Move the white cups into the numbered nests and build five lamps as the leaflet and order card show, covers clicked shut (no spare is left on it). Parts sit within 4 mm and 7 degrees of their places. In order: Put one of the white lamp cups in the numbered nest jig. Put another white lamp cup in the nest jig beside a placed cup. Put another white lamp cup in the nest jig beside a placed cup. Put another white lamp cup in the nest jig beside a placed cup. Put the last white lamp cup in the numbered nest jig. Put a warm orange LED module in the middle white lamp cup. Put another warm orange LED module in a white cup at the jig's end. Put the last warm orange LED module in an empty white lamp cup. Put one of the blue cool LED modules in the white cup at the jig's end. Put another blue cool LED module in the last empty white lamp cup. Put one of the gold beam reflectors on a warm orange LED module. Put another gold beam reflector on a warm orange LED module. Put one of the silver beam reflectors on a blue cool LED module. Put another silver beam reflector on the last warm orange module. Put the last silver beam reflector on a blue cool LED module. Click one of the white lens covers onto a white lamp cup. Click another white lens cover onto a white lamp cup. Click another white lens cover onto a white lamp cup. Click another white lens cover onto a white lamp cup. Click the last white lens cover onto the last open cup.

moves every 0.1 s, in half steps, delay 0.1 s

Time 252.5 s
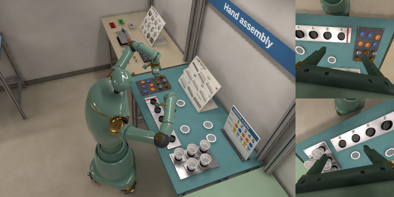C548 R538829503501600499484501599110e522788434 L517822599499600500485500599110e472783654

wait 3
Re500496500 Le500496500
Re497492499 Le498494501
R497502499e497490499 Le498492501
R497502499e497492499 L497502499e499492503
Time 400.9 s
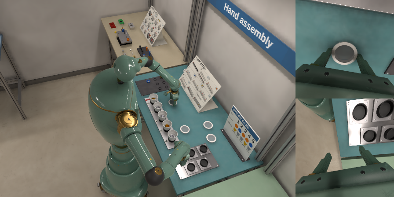C548 R552851426499600500589501545084e510771373 L558887593500600500477500597073e502792617

hold
L500496500
L497478499500500500495
L493456499
L477432499
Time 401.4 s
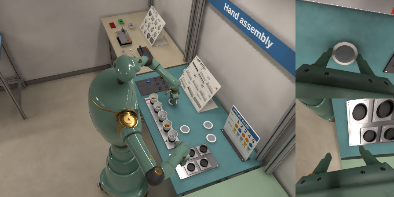C548 R552851426499600500589501545084e510771373 L558882593501600500477500597073e501789619

L458416499
L439418498
L423428498e443452546
L411438497e435456544
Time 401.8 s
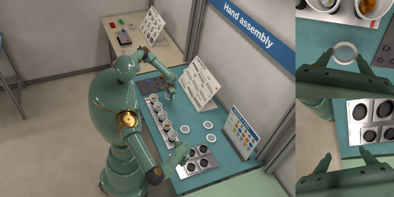C548 R552851426499600500589501545084e510771373 L546865593501600500477500597073e490779629

L402450498
L399468495
L401484496
L420502497
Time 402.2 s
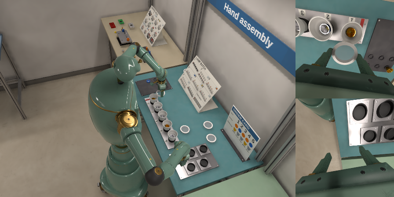C548 R552851426499600500589501545084e510771373 L525857592501600500477500597073e474774637

L446514498
L472512500
hold
hold
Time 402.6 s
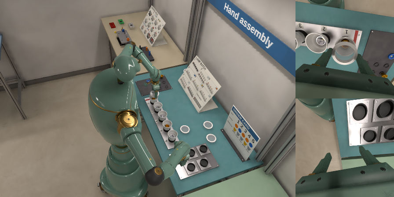C548 R552851426499600500589501545084e510771373 L518859592500600500477500597073e469774638

hold
L495514498
L489530497
L492532498
L497528499
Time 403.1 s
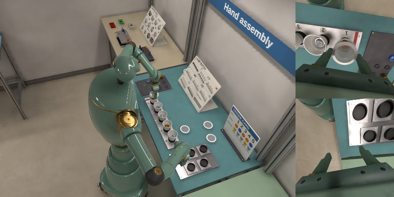C548 R552851426499600500589501545084e510771373 L516863592500600500477500597073e470776637

L498522501
L498516501
L498510501
hold
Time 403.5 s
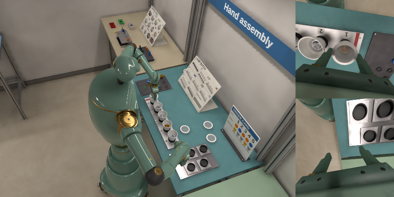C548 R552851426500600500589501545084e510771373 L516866592500600500477500597073e471777637

hold
L500504500
L500500500500500500514
L500500500500500500513
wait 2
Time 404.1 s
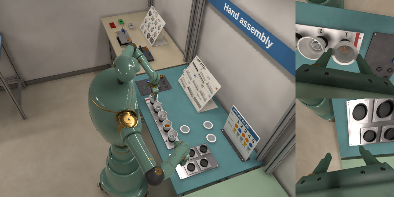C548 R552851426499600500589501545084e510771373 L516866592500600500477500597073e471777637

hold
hold
L498496501
L498484501
L500468500
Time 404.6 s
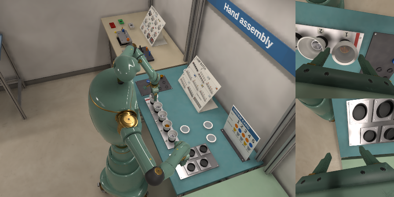C548 R552851426499600500589501545084e510771373 L516866592500600500477500597086e470777637

L499450498
L497440499
L498448501
L500462500
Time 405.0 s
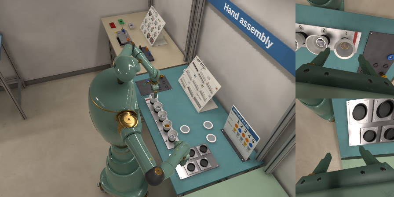C548 R552851426499600500589501545084e510771373 L516855592500600500477500597086e466773638

L500482500
hold
L500500500
hold
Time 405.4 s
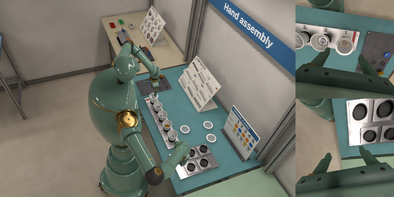C548 R552851426499600500589501545084e510771373 L516852592500600500477500597086e466772638

hold
B500504495
B499512486
B499520476
B499527467
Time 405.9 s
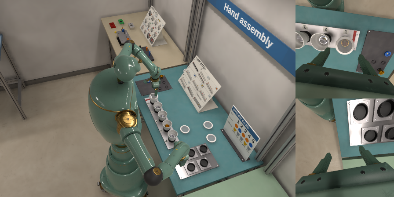C548 R549851426499600500590501543084e504771375 L518852593500600501480499598086e471772643

B498534459
B498540453
B499545447
B499548443
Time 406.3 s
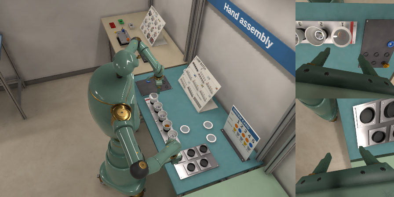C548 R535851430499600500595500530084e483771387 L527852600500600500493500600086e487772656

B499549442
B499550441
B498549442
B498546445
